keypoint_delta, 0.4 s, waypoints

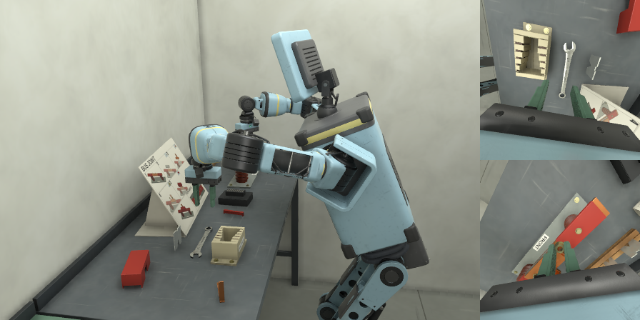R 15 558 2023, -1 100 -1, -75 -1 -66, 17. L -137 561 1361, 0 100 0, -96 0 27, 43. Base. Camera 724, -1 29 96, 100 4 0

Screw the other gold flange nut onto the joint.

R500494551493501499504501500 L500500500 B500500500
